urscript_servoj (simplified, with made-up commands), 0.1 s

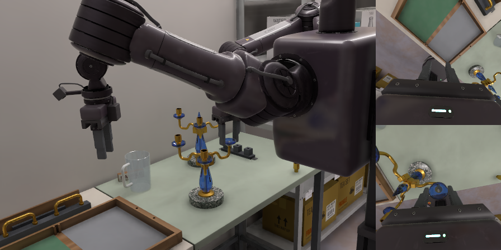R joints 112 32 -117 107 -68 14 -8, 463 -118 194, 1 3 -100, -14 -99 -3, 47. L joints 150 59 -144 108 -83 27 -16, 436 359 311, 0 -1 -100, 61 -79 0, 35. Torso joints 713. Base. Camera -337 789 638, 71 -64 -30, -68 -73 -6
right: servoj([1.9608, 0.5535, -2.0409, 1.8614, -1.1926, 0.2359, -0.1462])
right: rq_move(147)
left: servoj([2.6265, 1.0268, -2.5099, 1.8804, -1.4573, 0.4643, -0.2722])
left: rq_move(173)
set_torso([0.713])
set_base([0.000, 0.000, 0.0000])

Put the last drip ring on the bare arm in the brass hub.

right: servoj([1.9596, 0.5513, -2.0406, 1.8616, -1.1922, 0.2345, -0.1439])
right: rq_move(110)
set_base([0.000, 0.000, 0.0002])
